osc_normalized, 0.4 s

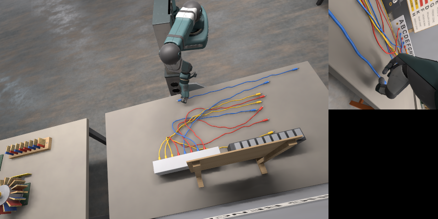R -40 -283 833, -38 -5 -92, 15 -99 -1, 5, tips 18 32 106, 18 62 108, 6 43 74. Base. Camera 68 -921 2004, -18 43 -89, 98 3 -18

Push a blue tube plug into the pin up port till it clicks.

[0.003, 0.001, -0.091, 0.000, 0.000, 0.000, 0.89, 0.000, 0.000, 0.000, 0.000, 0.000, 0.000, 0.000, 0.000, 0.000, 0.000, 0.000, 0.000]
